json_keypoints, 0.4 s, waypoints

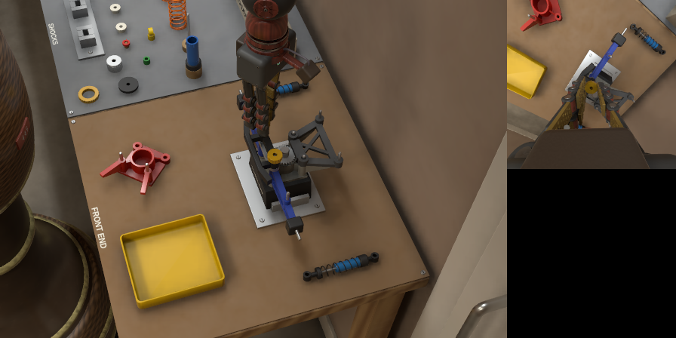R 649 10 165, 0 -1 -100, 46 89 0, 22. Camera 738 -822 1191, -7 57 -82, 99 15 2
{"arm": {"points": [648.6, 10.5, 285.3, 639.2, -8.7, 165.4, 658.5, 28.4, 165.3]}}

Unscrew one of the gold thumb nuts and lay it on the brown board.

{"arm": {"points": [606.5, 29.0, 290.3, 593.1, 19.0, 170.4, 619.6, 37.8, 170.3]}}
